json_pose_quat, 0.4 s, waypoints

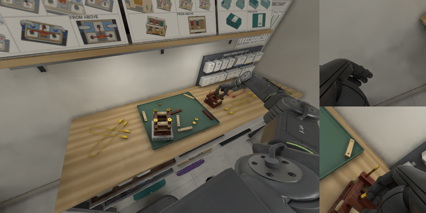R 481 -662 102, 1 0 -100, 100 8 1, 11, tips 12 28 104, 19 51 105, 5 51 105, -9 36 47, -18 35 42. L 401 519 204, 0 0 -100, -97 -26 0, 81, tips 13 10 103, 18 -89 104, 3 -90 105, -11 -90 102, -24 -88 86. Base. Head -25 44. Camera 126 -35 563, 65 -30 -69, -42 -91 0
{"right": {"position": [0.481, -0.662, 0.102], "rotation": [0.001, 0.679, 0.734, 0.002], "gripper": 0.011, "thumb": [0.012, 0.028, 0.104], "index": [0.019, 0.051, 0.105], "middle": [0.005, 0.051, 0.105], "ring": [-0.009, 0.036, 0.047], "little": [-0.018, 0.035, 0.042]}, "left": {"position": [0.401, 0.519, 0.204], "rotation": [0.001, -0.793, 0.610, 0.000], "gripper": 0.081, "thumb": [0.013, 0.010, 0.103], "index": [0.018, -0.089, 0.104], "middle": [0.003, -0.090, 0.105], "ring": [-0.011, -0.090, 0.102], "little": [-0.024, -0.088, 0.086]}, "base": [0.000, 0.000, 0.000], "head": [-0.435, 0.767]}

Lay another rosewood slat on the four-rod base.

{"right": {"position": [0.480, -0.662, 0.076], "gripper": 0.000, "thumb": [0.014, 0.045, 0.098], "index": [0.019, 0.044, 0.102], "middle": [0.005, 0.044, 0.101]}, "left": {"rotation": [0.000, -0.793, 0.610, -0.001]}}
